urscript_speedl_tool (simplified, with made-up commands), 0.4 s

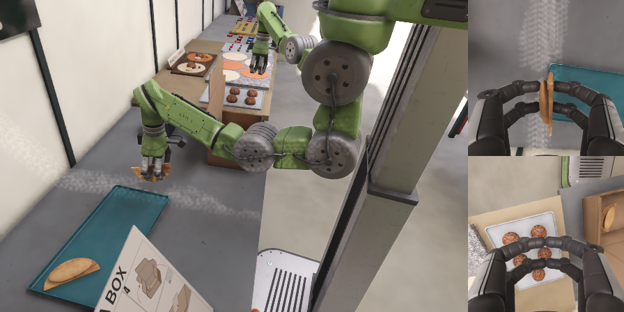R 140 503 1349, -4 99 -13, -34 -14 -93, 0, tips 19 -7 130, 18 6 131, -18 6 130, -18 -7 130. L -193 602 729, -1 100 1, -10 1 -99, 14, tips 19 15 130, 18 -15 129, -18 -16 129, -18 16 130. Base. Camera 697, 4 58 81, 100 -7 0

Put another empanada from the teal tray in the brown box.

right: speedl(in_tool([-0.001, 0.000, 0.000, 0.00, 0.00, 0.00]), a=5)
right: rq_move(255)
right: set_thumb([0.000, 0.000, 0.000])
right: set_index([0.000, 0.000, 0.000])
right: set_middle([0.000, 0.000, 0.000])
right: set_ring([0.000, 0.000, 0.000])
left: speedl(in_tool([0.245, -0.052, -0.040, 0.01, -0.01, 0.06]), a=5)
left: rq_move(231)
left: set_thumb([0.000, 0.000, 0.000])
left: set_index([0.000, 0.000, 0.000])
left: set_middle([0.000, 0.000, 0.000])
left: set_ring([0.000, 0.000, 0.000])
set_base([0.000, 0.000, 0.000])
